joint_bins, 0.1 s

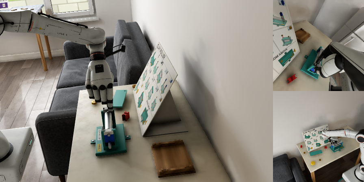R joints -24 15 101 -67 100 95, 557 70 118, 3 -4 -100, 0 -100 4, 4, tips 19 49 176, 23 84 178, 9 64 88, -14 61 79, -31 59 72. Torso joints 394. Base. Camera 596 -1030 730, 6 89 -45, 99 -11 -8

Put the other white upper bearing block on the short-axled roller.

128 128 128 128 128 128 1 128 124 129 128 130 129 128 128 128 128 128 128 128 128 128 128 128 128 128
